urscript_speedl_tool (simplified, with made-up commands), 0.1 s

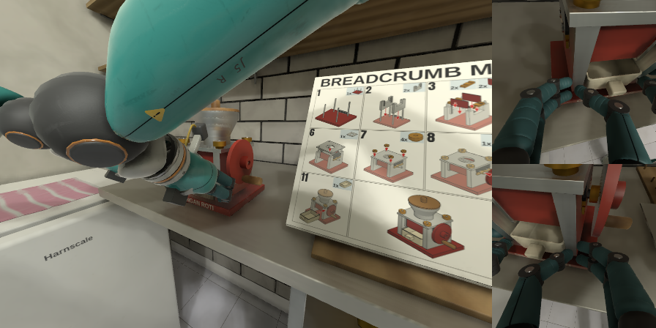R -61 137 319, 24 59 77, 96 -1 -29, 4, tips 0 -10 144, 12 12 147, -12 10 147. L -171 139 385, 55 59 60, 74 0 -67, 3, tips 0 9 143, 12 -11 147, -12 -10 147. Base. Head 18 14. Camera 187, 0 24 97, 100 0 0

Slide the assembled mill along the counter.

right: speedl(in_tool([0.049, 0.016, 0.070, 0.00, 0.14, 0.03]), a=5)
right: rq_move(239)
right: set_thumb([0.000, 0.000, 0.000])
right: set_index([0.000, 0.000, 0.000])
right: set_middle([0.000, 0.000, 0.000])
left: speedl(in_tool([0.048, -0.019, 0.073, -0.02, 0.13, 0.00]), a=5)
left: rq_move(255)
left: set_thumb([0.000, -0.019, -0.006])
left: set_index([0.000, 0.009, -0.005])
left: set_middle([0.000, 0.015, -0.005])
set_base([0.000, 0.000, 0.00])
set_head([0.00, 0.00])
